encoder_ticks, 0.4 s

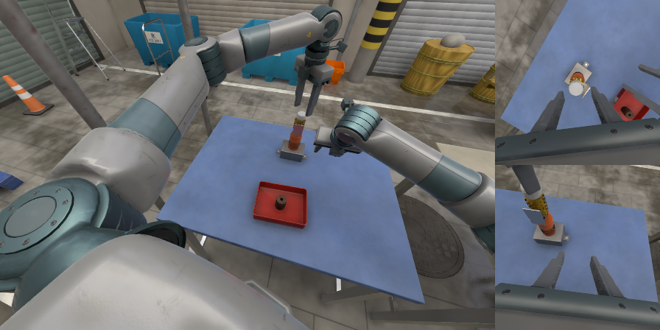R joints 73 13 -75 105 -135 93 68, 664 57 182, 53 15 -84, 27 -96 0, 58. L joints 93 27 -82 71 -93 98 -166, 747 200 266, 5 0 -100, -50 -87 -2, 60. Torso joints 688. Base. Camera 122 43 649, 54 36 -77, 55 -84 0
2878,2201,1191,3244,508,3101,2817,58,3107,2358,1120,2856,992,3160,155,60,688,0,0,2048

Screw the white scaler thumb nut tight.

2878,2200,1191,3243,508,3100,2817,58,3119,2488,1138,3180,888,3082,339,60,688,0,0,2048
